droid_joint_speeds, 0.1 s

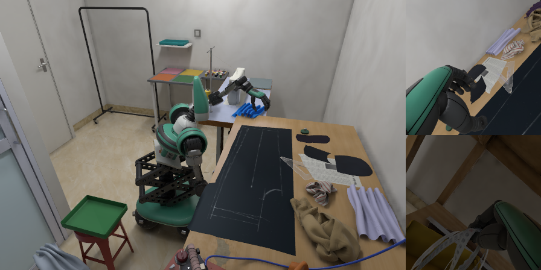R joints 29 19 10 92 4 -31 16, 682 -422 494, 46 -14 -88, 84 -26 48, 0, tips 13 48 124, 21 52 126, 3 46 125, -12 47 121, -28 49 109. L joints 142 -3 -56 62 78 -74 19, 595 -198 1068, 21 -27 -94, -59 73 -34, 57, tips 15 -10 124, 21 -82 126, 4 -83 125, -13 -83 121, -28 -85 109. Torso joints 17. Base. Camera -83 -1517 1731, 19 84 -51, 97 -23 -1

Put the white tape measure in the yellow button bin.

[0.05, 0.01, -0.06, -0.20, 0.08, 0.00, -0.01, 1.00, 0.000, 0.000, 0.000, 0.000, 0.000, 0.000, 0.000, 0.000, 0.000, 0.000, 0.000, 0.000, 0.000, 0.000, 0.000, 0.00, 0.00, 0.00, 0.00, 0.00, 0.00, 0.00, 0.41, 0.000, 0.000, 0.000, 0.000, 0.000, 0.000, 0.000, 0.000, 0.000, 0.000, 0.000, 0.000, 0.000, 0.000, 0.000, 0.000, 0.000, 0.000, 0.00]
